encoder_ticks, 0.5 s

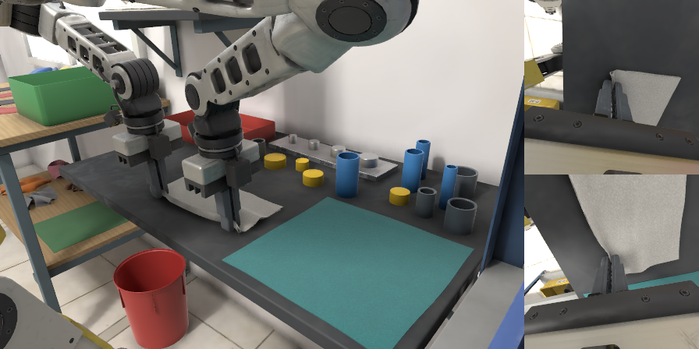R joints 56 79 -99 134 51 -66 -7, 252 -291 14, 5 -2 -100, 95 -32 5, 3. L joints 80 -9 -114 90 -104 68 -5, 303 -108 14, 5 -1 -100, 95 -32 5, 4. Torso joints 401. Base. Camera -208 -585 335, 81 41 -41, 43 -90 -4
2688,2946,926,3569,2630,1300,1968,3,2953,1946,750,3069,864,2819,1997,4,401,0,0,2048

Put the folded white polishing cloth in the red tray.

2723,2972,962,3592,2674,1267,1942,5,2988,1952,784,3061,889,2837,1967,6,401,0,0,2048
